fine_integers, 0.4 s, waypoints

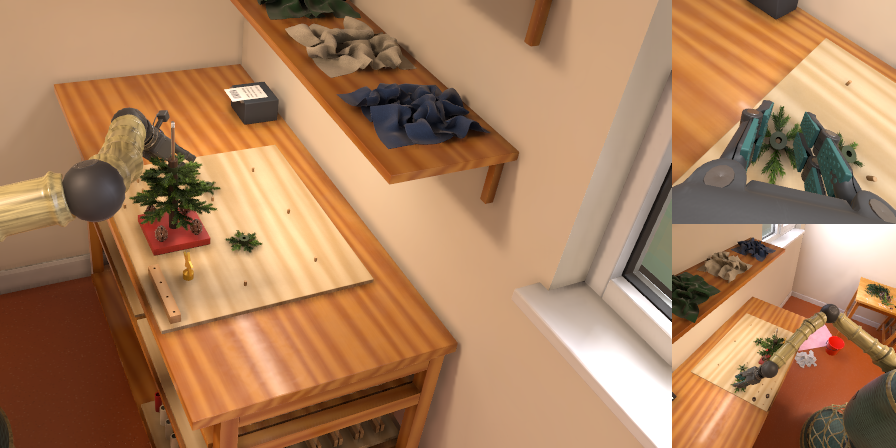R 754 362 879, 54 45 -71, 64 -77 0, 39. Camera 699 -1456 2084, 21 77 -61, 98 -18 12
75354,36180,87907,-25291,-9076,-10416,3886

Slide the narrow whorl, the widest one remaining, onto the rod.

75338,36179,87055,-25289,-9080,-10415,3886
